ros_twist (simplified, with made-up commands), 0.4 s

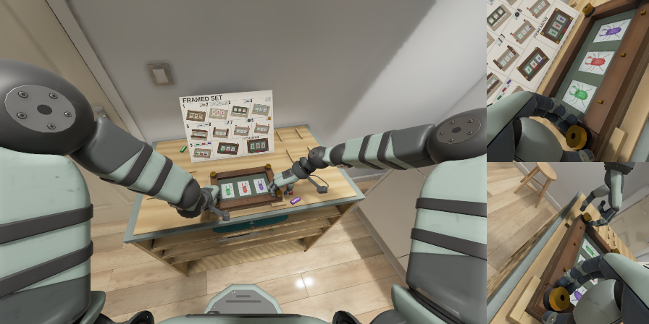R 468 -139 916, -1 0 -100, -2 100 0, 31, tips 13 17 104, 19 61 106, 6 61 105, -9 34 55. L 422 102 916, 0 0 -100, -99 14 0, 32, tips 13 -17 104, 20 -62 105, 5 -61 105, -8 -34 55. Base. Head 0 47. Camera 134 0 1450, 68 0 -73, 0 -100 0

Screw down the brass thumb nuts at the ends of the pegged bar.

right_twist: {linear: {x: 0.001, y: -0.001, z: -0.001}, angular: {x: 0.01, y: -0.01, z: 1.35}}
right_gripper: {position: 0.032}
right_thumb: {thumb_x: 0.000, thumb_y: 0.000, thumb_z: 0.000}
right_index: {index_x: 0.000, index_y: 0.000, index_z: 0.000}
right_middle: {middle_x: 0.000, middle_y: 0.000, middle_z: 0.000}
right_ring: {ring_x: 0.000, ring_y: 0.000, ring_z: 0.000}
left_twist: {linear: {x: 0.002, y: -0.003, z: 0.000}, angular: {x: 0.01, y: -0.01, z: 1.40}}
left_gripper: {position: 0.032}
left_thumb: {thumb_x: 0.000, thumb_y: 0.000, thumb_z: 0.000}
left_index: {index_x: 0.000, index_y: 0.000, index_z: 0.000}
left_middle: {middle_x: 0.000, middle_y: 0.000, middle_z: 0.000}
left_ring: {ring_x: 0.000, ring_y: 0.000, ring_z: 0.000}
cmd_vel: {linear: {x: 0.000, y: 0.000}, angular: {z: 0.000}}
head: {pan: 0.00, tilt: 0.00}
